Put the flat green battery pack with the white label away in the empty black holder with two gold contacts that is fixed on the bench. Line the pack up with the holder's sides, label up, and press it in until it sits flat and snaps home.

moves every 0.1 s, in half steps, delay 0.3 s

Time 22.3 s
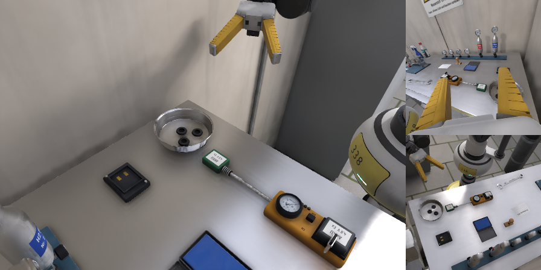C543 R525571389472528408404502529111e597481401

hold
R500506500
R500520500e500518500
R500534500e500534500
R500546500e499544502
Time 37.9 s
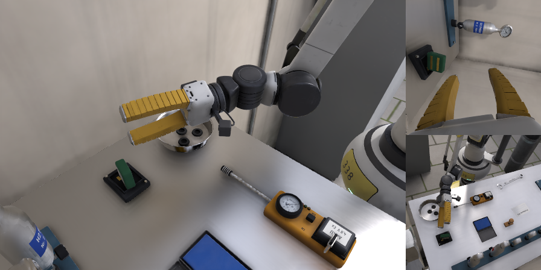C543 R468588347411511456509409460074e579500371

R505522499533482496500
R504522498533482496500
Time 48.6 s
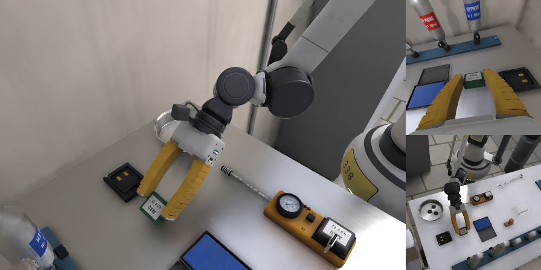C543 R481614321444557440427500568049e579500363

R506518506
R504516505502500497524
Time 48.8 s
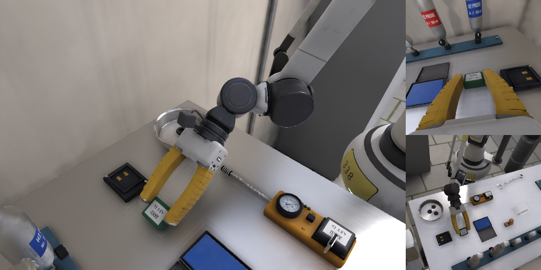C543 R482617321443555439427500568050e577502363

R502512504
hold
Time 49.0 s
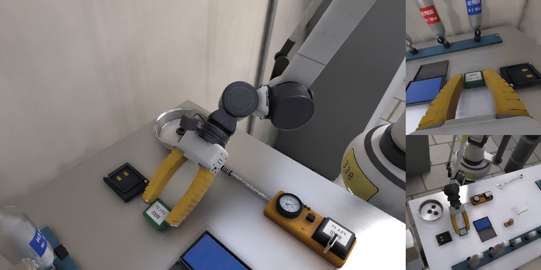C543 R483619322442555439427499568050e575503363

hold
hold
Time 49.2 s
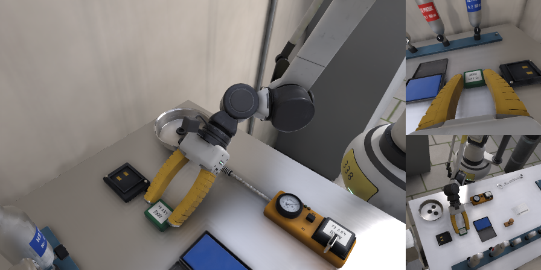C543 R483620322443555440427499569049e575503363

hold
hold
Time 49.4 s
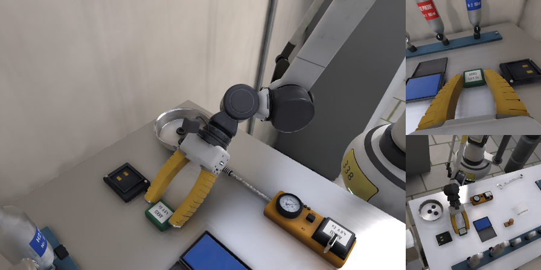C543 R483621322443556440427500568072e575503364

hold
R498498496502500497500
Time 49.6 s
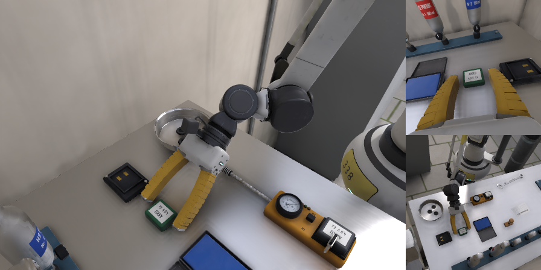C543 R483621322443556440427500568073e575503363

R494496494507500492500
R495496492511500490500
